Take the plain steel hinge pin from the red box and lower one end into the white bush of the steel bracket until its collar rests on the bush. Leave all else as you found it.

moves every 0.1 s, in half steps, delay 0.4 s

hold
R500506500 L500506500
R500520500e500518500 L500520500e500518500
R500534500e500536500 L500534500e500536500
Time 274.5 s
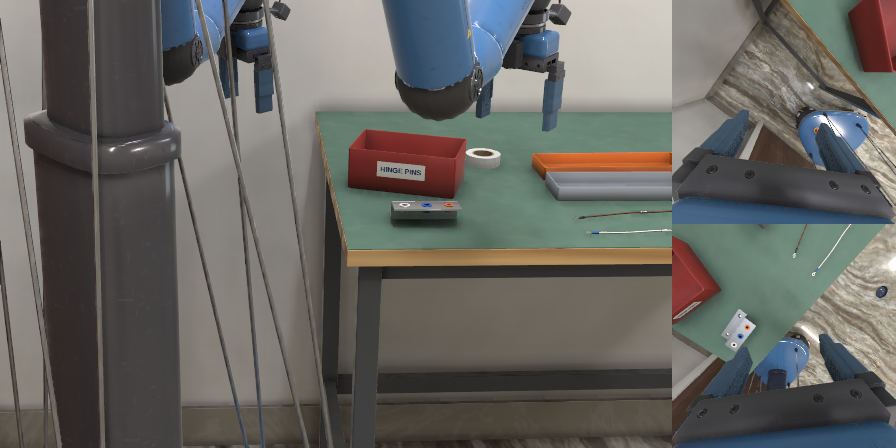C522 R573613635502600503582501443094e537581566 L471628705504600505561502420094e449588627

R500540500e500544500 L500540500e500544500
R500536500e500540502 L500536500e500542500
R500524500e500528502 L500524500e500530500
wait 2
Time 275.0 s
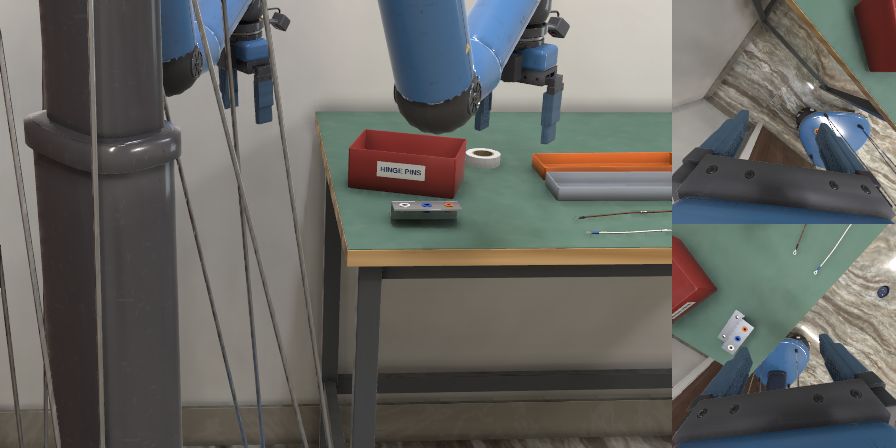C522 R572619635502600503582501443094e537585566 L471633705504600505561502420094e449592627

hold
hold
hold
L522500500500506500500
L546498499500516500495
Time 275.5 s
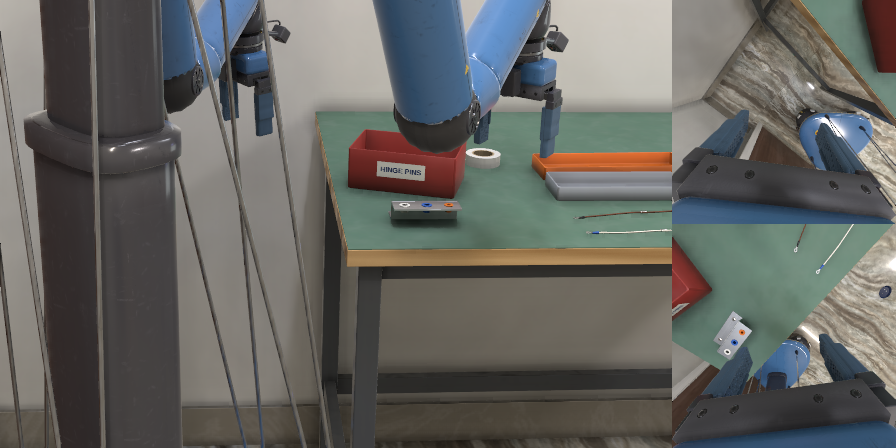C522 R573623635502600504582501443094e537591566 L471638706504600505561502420094e449598627

L562496500500534502500
L566496501500554502490
L562498500500564502500
L556498500502566502495
L554498500502568500500
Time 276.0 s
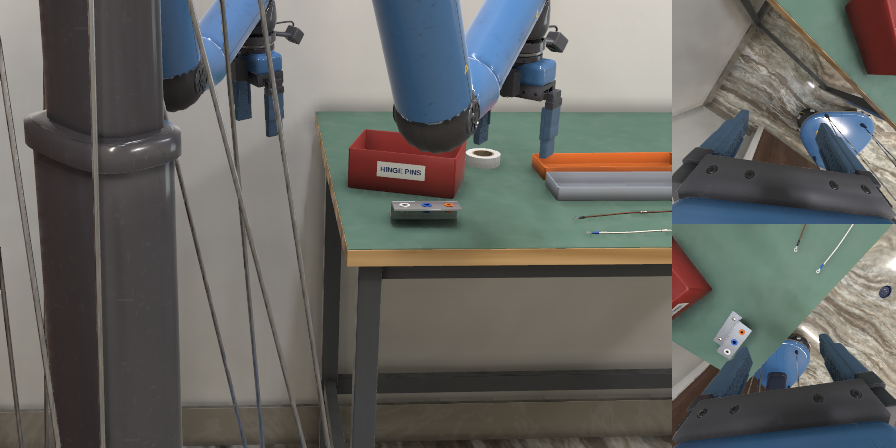C522 R572623635502600503582500443094e537591566 L477637705504600505553502415094e450598628

L552496500500568500495
L552498500500568502500
L554498500500568502496
L554498500500568502500
L554498500502568502495
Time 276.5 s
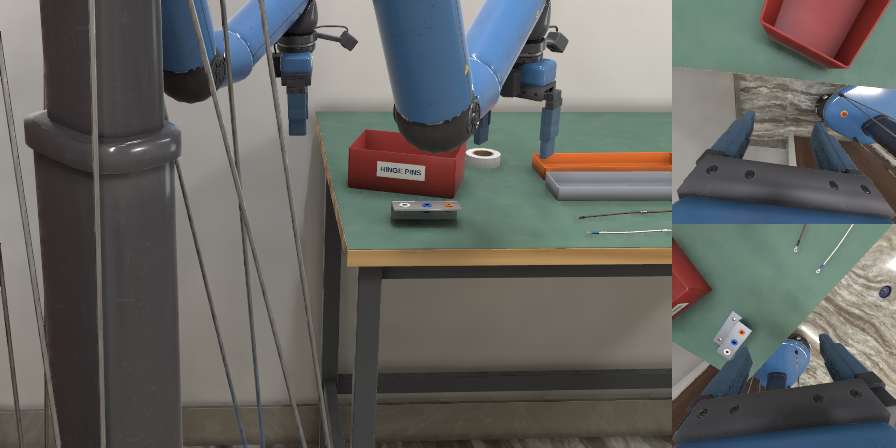C522 R573623635502600503582501443094e537591566 L494637705504600503493503400074e456596633

L554498500502566500500
L552500500500566500495
L552500500500568502500
L552500500500568502495
L554500500500568502500
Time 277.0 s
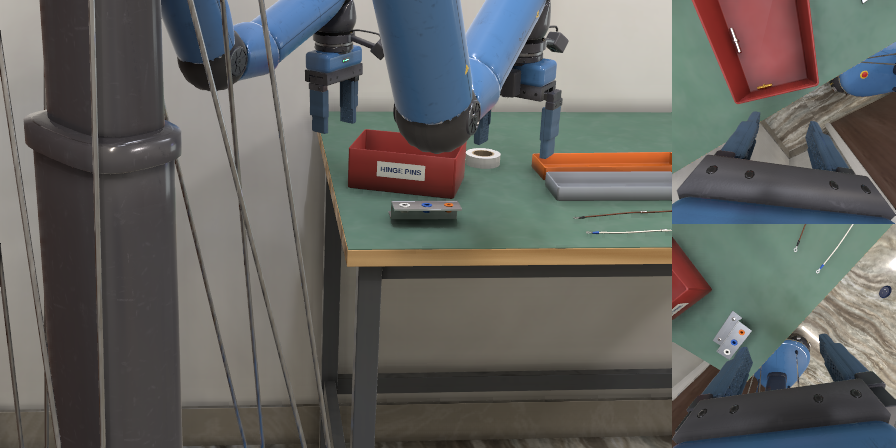C522 R573623635502600503582501443094e537591566 L509637705503600501433503426065e464593638

L556502500502568502496
L560502500502566502500
L564504501500560500500
L562504500500540500500
L552504500500520500500
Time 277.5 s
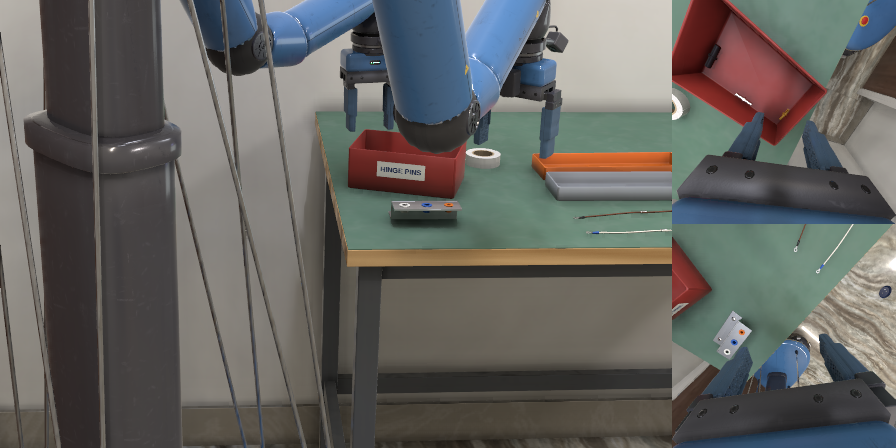C522 R573623635502600503582501443094e537591566 L524637705501600500402501483051e473588643

L528502498500510500500
L508500499
L500498500
hold
hold
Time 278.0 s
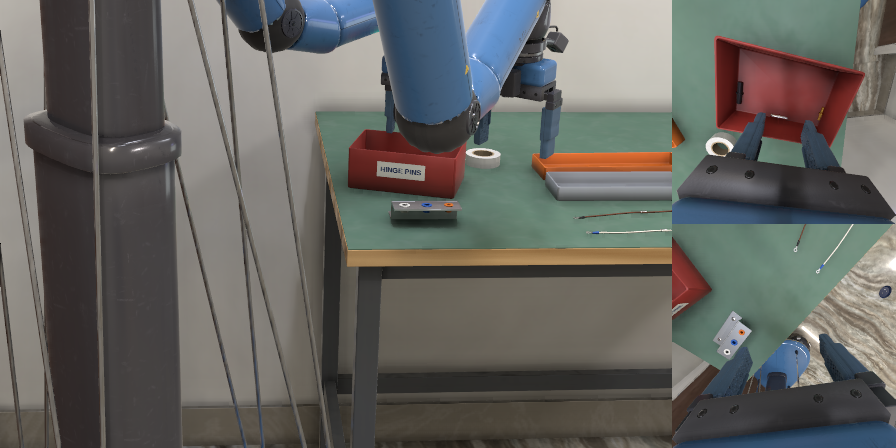C522 R573623635502600503582501443094e537591566 L540638705500600499403500522051e484580648

hold
L502526506
L503554510502502500500
L503566512
L503568510500502498500
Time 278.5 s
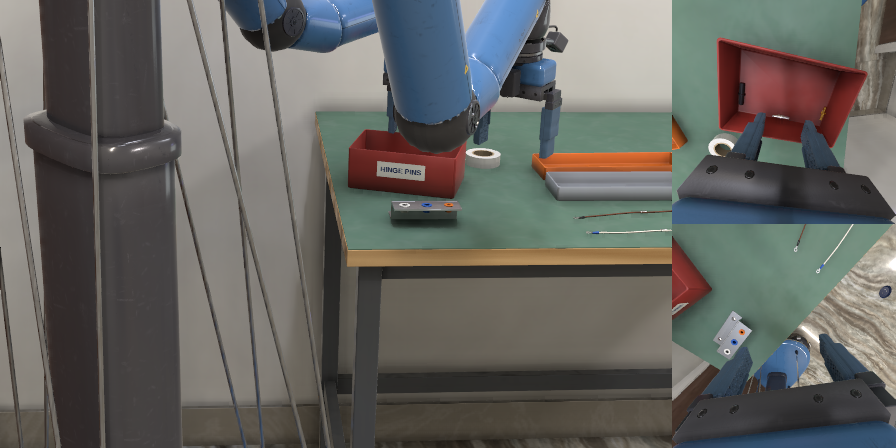C522 R572623635502600503582501443094e537591566 L540638705500600500403500523051e484580648

L504552506
L502532502
L500514500
hold
hold
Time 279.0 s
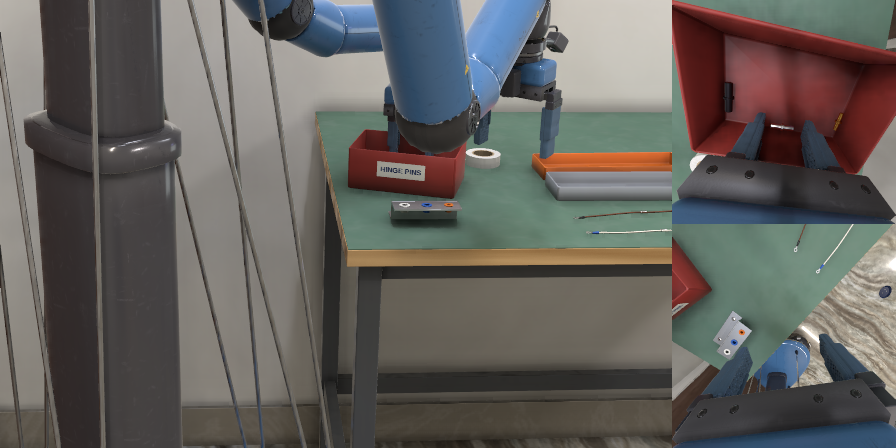C522 R573623635502600504582501443094e537591566 L541654707500600500403500524051e487576651

L500500500500500500460
L500500500500500500460
L500498500500500500460
hold
hold
L500500500500500500464
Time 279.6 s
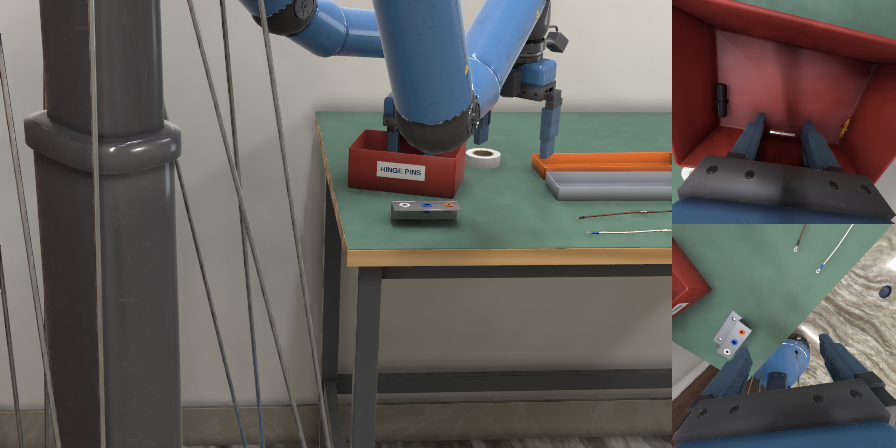C522 R573623635502600504582501443094e537591566 L541657707500600500403500524051e488575652

hold
hold
hold
hold
hold
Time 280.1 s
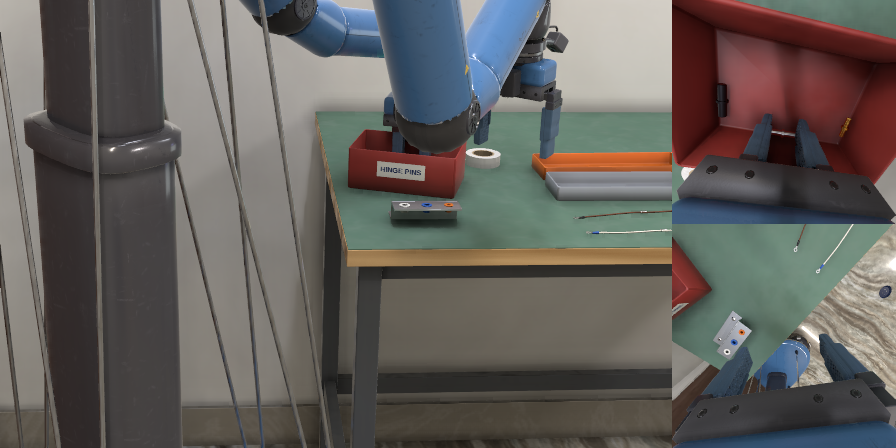C522 R573623635502600504582501443094e537591566 L541657707500600500403500524034e488575652

L500478498
L498450496
L497424490
L493408481500496500500
L481420453500480502500
L467444421500462502500
L460474407498446502500
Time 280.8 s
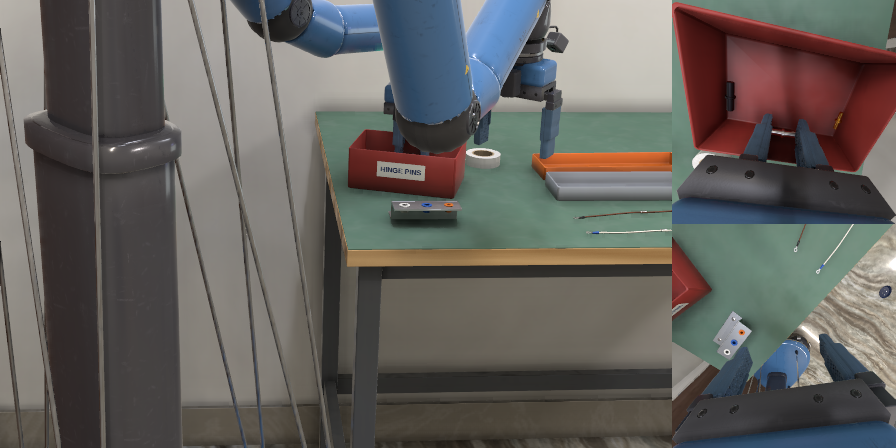C522 R573623635502600503582501443094e537591566 L541649707501600500403501524034e486577650

L459498405498432502500
L460518409498426500500
L464536415498426500500
L471558430500430500500
L478576448500438500500
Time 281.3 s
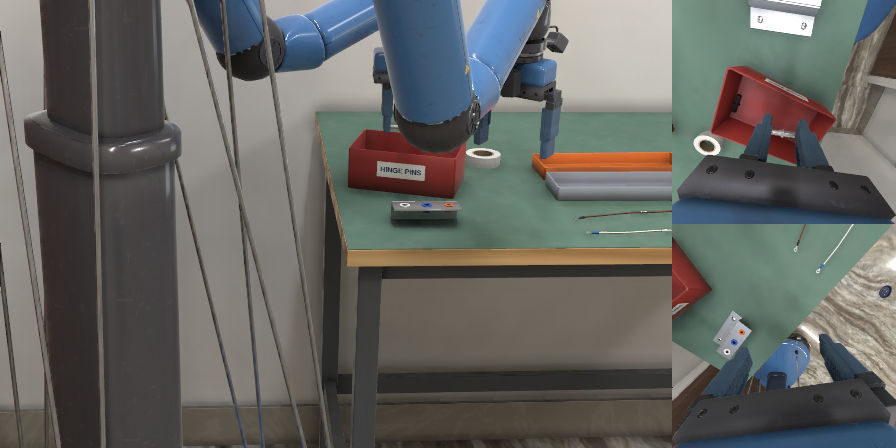C522 R573623635502600503582501443094e537591566 L534634690500600501400500491034e477588638

L486576469498460500500
L493564487500482500500
L498546496500494500500
L500528498
L500512500
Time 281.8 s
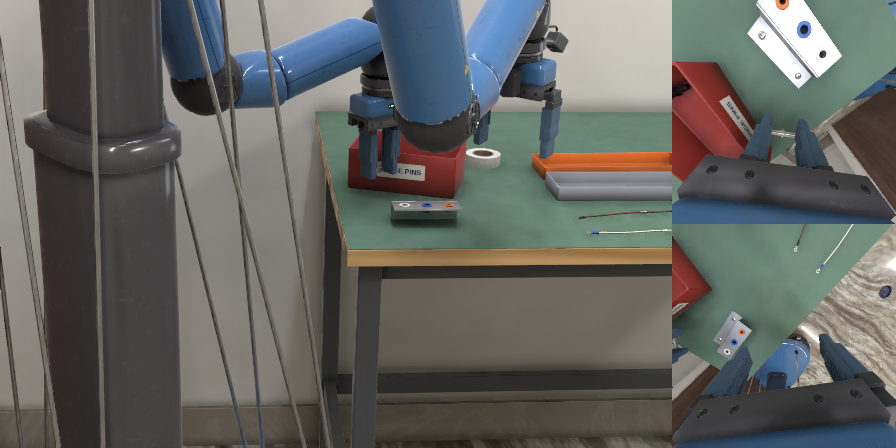C522 R572623635502600504582501443094e537591566 L525648671500600500425500433034e463597622

hold
hold
L500500500500500500512
L500496500500502500500
L500476500500506500500
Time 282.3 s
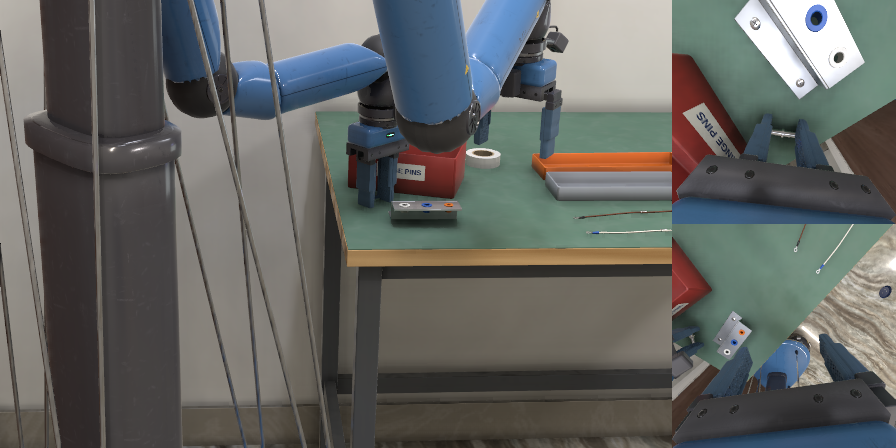C522 R573623635502600503582501443094e537591566 L525658670500600500429500430034e462598621

L500460500502516500511
L500464500504536500500
L498478498504556500495
L494484498504566500500
L492488497504568500496
L490494495504566500500
